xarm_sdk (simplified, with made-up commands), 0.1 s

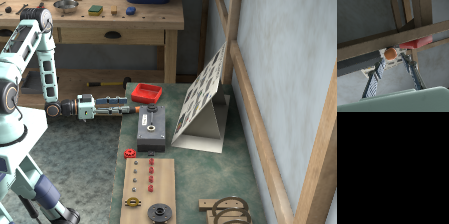R 310 416 43, 91 42 -6, -42 91 -1, 56. Base. Camera 799 -1054 1051, -16 81 -56, 98 22 3
arm.set_servo_cartesian([309.9, 416.1, 43.2, -171.9, 86.4, -147.2])
arm.set_gripper_position(345)
base.move(0.0, 0.0, 0.0)

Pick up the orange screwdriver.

arm.set_servo_cartesian([310.0, 415.7, 43.1, -172.1, 86.4, -147.4])
base.move(-0.1, -0.2, 0.0)
